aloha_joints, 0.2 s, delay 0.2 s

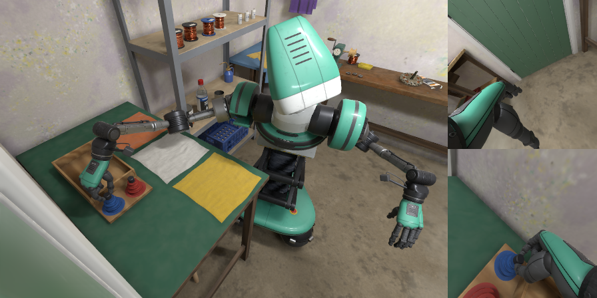R joints 85 57 -26 69 58 -83 0, 673 -503 863, 0 0 -100, 100 -9 0, 7, tips 15 31 124, 16 62 125, 7 45 62, -10 42 56, -22 42 51. L joints -27 19 63 138 68 -76 -20, 311 459 684, 0 0 -100, -100 0 0, 96, tips 15 12 123, 21 -106 124, 4 -106 125, -13 -107 122, -28 -104 102. Torso joints 76. Base. Camera 930 43 1488, -67 -29 -68, -39 92 -1
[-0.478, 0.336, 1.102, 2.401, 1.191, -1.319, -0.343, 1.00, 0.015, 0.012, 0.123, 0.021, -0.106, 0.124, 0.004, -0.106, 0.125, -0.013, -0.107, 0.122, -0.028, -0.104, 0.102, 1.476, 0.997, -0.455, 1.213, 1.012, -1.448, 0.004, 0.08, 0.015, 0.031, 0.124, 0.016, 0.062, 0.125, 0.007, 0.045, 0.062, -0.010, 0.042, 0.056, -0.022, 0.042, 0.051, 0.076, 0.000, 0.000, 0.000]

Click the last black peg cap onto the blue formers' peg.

[-0.478, 0.336, 1.100, 2.399, 1.189, -1.318, -0.343, 1.00, 0.015, 0.012, 0.123, 0.021, -0.106, 0.124, 0.004, -0.106, 0.125, -0.013, -0.107, 0.122, -0.028, -0.104, 0.102, 1.477, 1.013, -0.487, 1.215, 1.035, -1.427, 0.014, 0.00, 0.018, 0.050, 0.118, 0.018, 0.045, 0.119, 0.007, 0.045, 0.062, -0.011, 0.042, 0.056, -0.022, 0.042, 0.051, 0.076, 0.000, 0.000, 0.000]
